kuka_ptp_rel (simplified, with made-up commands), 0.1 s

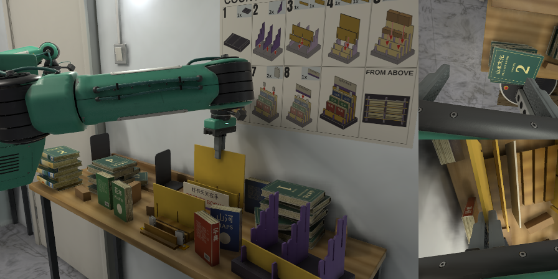R joints 97 39 -103 86 99 -83 133, 653 -230 970, -4 2 -100, -100 -6 4, 3. L joints 136 85 -120 114 -80 102 -151, 442 490 1096, 1 0 -100, 0 -100 0, 110. Torso joints 627. Base. Camera -147 -945 1283, 70 67 -24, 69 -73 -1

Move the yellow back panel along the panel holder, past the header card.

R: PTP_REL {A1 0.74, A2 0.06, A3 0.51, A4 -0.06, A5 0.49, A6 -1.03, A7 -0.07}
R: GRIP(0.3)
